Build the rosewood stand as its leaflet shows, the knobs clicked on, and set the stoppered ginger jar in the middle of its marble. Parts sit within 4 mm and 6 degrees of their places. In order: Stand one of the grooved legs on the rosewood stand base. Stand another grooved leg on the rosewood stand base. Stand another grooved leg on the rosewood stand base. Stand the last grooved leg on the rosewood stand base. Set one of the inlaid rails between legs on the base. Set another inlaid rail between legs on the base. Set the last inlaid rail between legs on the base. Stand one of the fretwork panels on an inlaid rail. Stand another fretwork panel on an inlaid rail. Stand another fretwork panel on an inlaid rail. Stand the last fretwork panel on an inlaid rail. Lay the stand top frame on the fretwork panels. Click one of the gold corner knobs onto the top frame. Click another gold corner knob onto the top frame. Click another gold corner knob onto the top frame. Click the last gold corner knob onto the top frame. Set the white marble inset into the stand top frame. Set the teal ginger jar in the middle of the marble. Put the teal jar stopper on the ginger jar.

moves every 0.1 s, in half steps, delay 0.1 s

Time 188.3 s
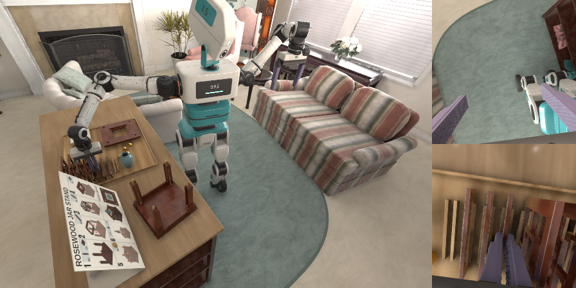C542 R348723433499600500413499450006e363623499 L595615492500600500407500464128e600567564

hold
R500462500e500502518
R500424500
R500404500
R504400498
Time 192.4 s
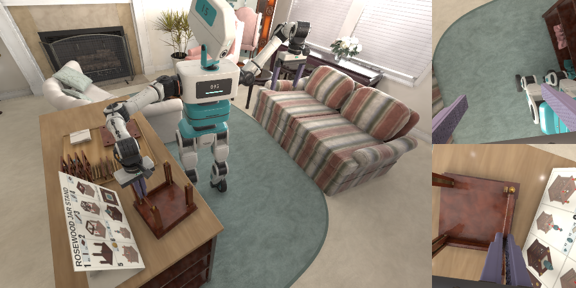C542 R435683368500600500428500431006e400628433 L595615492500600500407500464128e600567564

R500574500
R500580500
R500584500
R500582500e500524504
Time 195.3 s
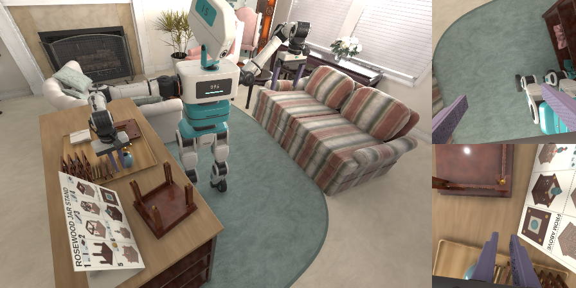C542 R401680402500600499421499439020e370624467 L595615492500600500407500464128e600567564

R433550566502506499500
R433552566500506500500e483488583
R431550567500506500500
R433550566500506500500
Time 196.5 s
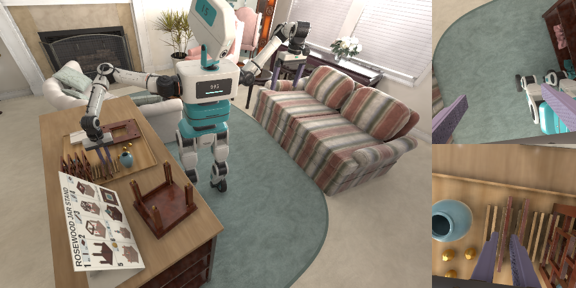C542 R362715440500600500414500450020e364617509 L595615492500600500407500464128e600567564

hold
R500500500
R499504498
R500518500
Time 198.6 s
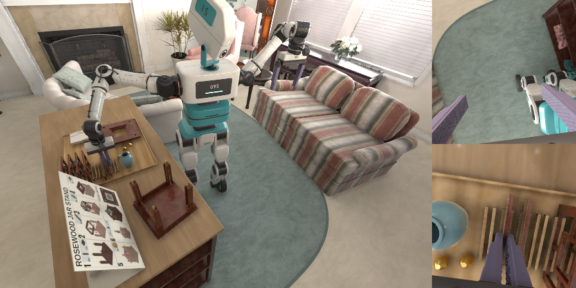C542 R363718440500600500414500450006e364617507 L595615492500600500407500464128e600567564

R558420477500496500500
R570426470502496499500
R577434467502496499500
R585446465502494499500
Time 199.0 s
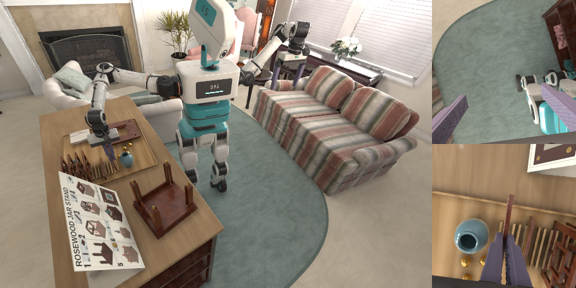C542 R374702435499600499415499448006e364615508 L595615492500600500407500464128e600567564

R591456462502494499500e495514446
R592460461499494498500e498522436
R594462460499494498500
R594462460500494500500
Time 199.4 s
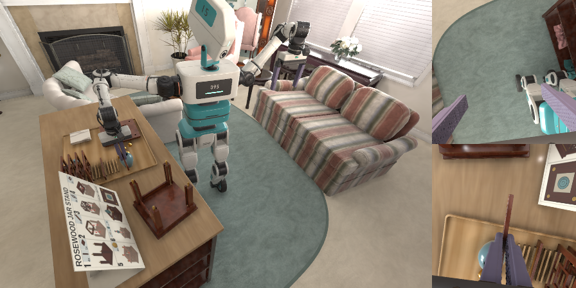C542 R396690426499600500418499443006e364618496 L595615492500600500407500464128e600568564

R594464460502494499500
R594464460499494498500
R592464461499494498500
R592464461500494500500
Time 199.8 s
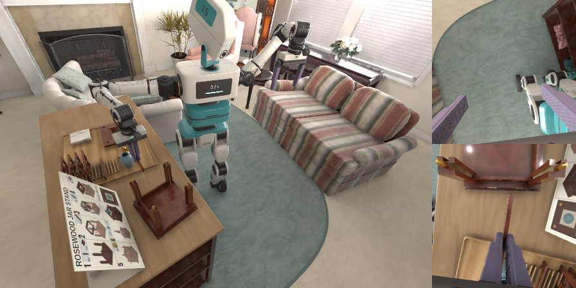C542 R417682418499600500420499440006e367622476 L595615492500600500407500464128e600567564

R594464460500494500500
R594462460499492498500
R592462461499492498500e562504411
R592466461500494500500e569498417
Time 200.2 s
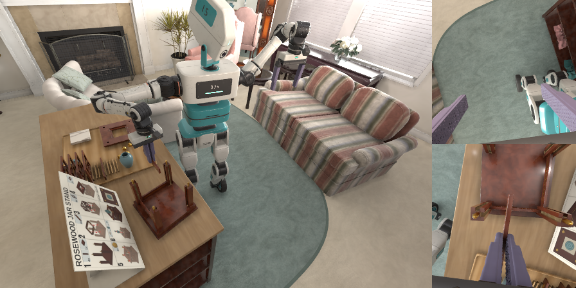C542 R438674409500600500424500436006e378627453 L595615492500600500407500464128e600567564

R594470460500494500500e577494422
R589482463500494500500e572488435
R580496467497496499500e563484452 Le503500501
R563512474497496499500e547492469
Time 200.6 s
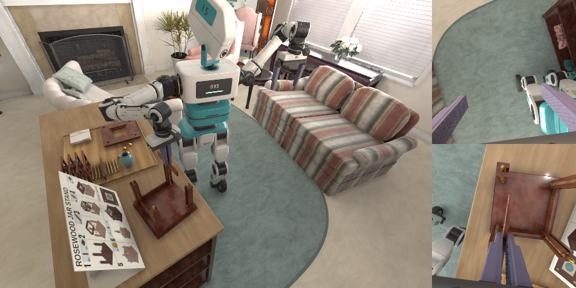C542 R458668401499600501426500432006e395625436 L595615492500600500407500464128e600567564

R544520480
R521514489499498498500
R505506497
hold
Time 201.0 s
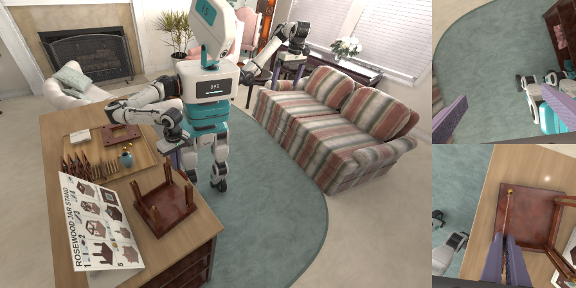C542 R466672397499600500428500431006e403624431 L595615492500600500407500464128e600567564

hold
R501506502
R499514503
R498522501
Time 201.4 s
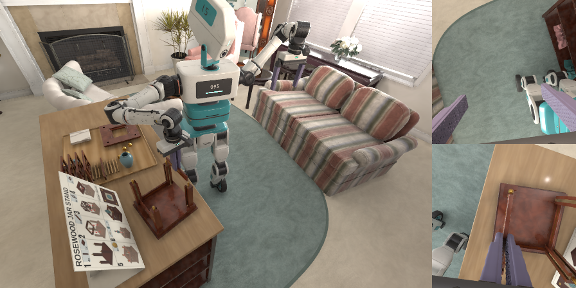C542 R467672397500600500428500431006e402625431 L595615492500600500407500464128e600567564

R500528500
R500528500
R500526500
R500524500
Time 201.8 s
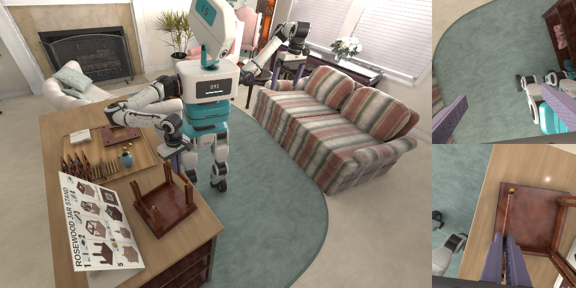C542 R466678398500600500428500431006e402627432 L595615492500600500407500464128e600567564

R500526500
R498542501
R500560500
R500574500
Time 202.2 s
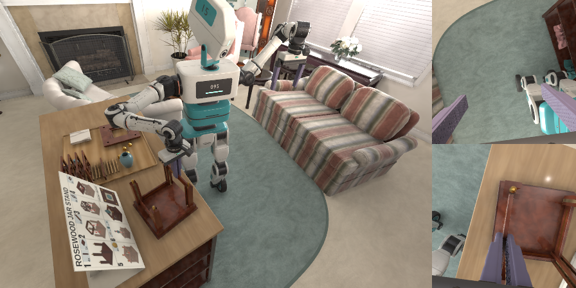C542 R466685398500600500428500431006e401630432 L595615492500600500407500464128e600567564

R500580500
R500582500
R500580500e501520502
R500570500
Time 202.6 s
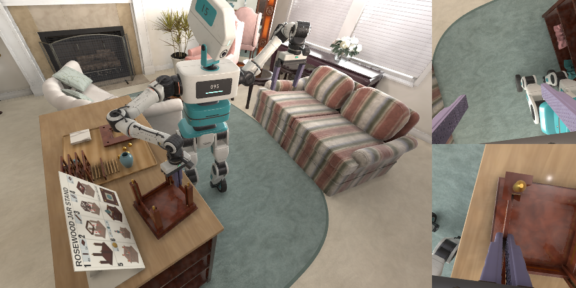C542 R466705398500600500428500431006e401636433 L595615492500600500407500464128e600567564

R500554500
R500538500
R500524500500500500514
R500512500
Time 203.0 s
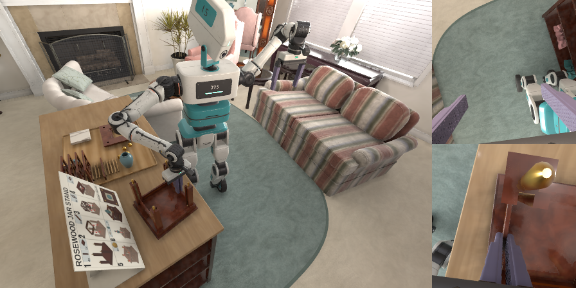C542 R466716397500600500428500431006e401640434 L595615492500600500407500464128e600568564

hold
hold
hold
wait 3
R496464502
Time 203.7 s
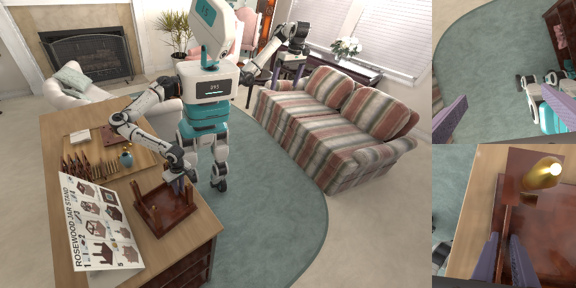C542 R466717398500600500428500431020e401640434 L595615492500600500407500464128e600568564

R488426504
R478408509500502500500
R466406513
R460406514500502500500
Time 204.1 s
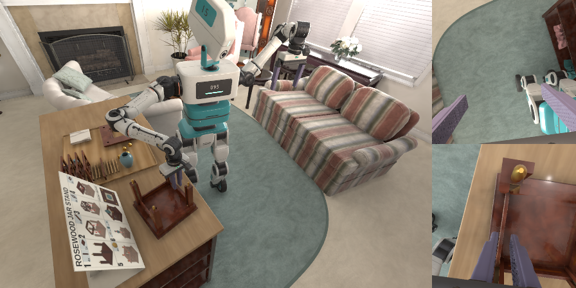C542 R464703399500600499427500431020e398636435 L595615492500600500407500464128e600568564

R456408516
R452408516503504501500e467464524
R447416519503504501500
R431446524501504502500
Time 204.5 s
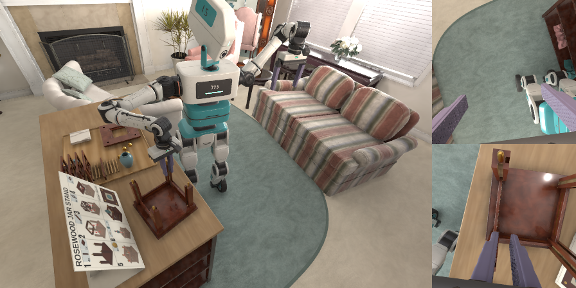C542 R454682402500600499426500433020e390628440 L595615492500600500407500464128e600568564

R416480530500504500500
R408508532502506499500
R408530535503506501500
R409538534501506502500
